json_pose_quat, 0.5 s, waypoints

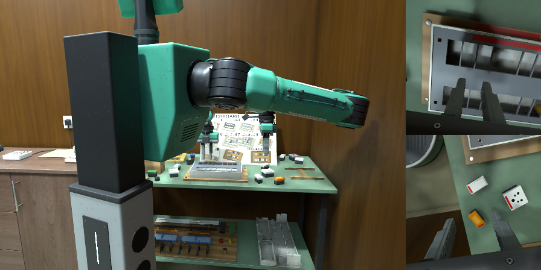R 551 -227 157, 0 0 -100, 94 34 0, 52. L 552 60 91, 1 0 -100, 33 -95 0, 23. Base. Camera -608 -531 459, 87 46 -20, 46 -89 -2
{"right": {"position": [0.551, -0.227, 0.157], "rotation": [0.000, -0.574, -0.819, 0.001], "gripper": 0.052}, "left": {"position": [0.552, 0.060, 0.091], "rotation": [0.000, 0.986, 0.165, 0.003], "gripper": 0.023}, "base": [0.000, 0.000, 0.000]}

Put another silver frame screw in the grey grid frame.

{"right": {"position": [0.551, -0.226, 0.157]}, "left": {"position": [0.432, 0.216, 0.091], "rotation": [-0.002, 0.986, 0.165, -0.001]}}
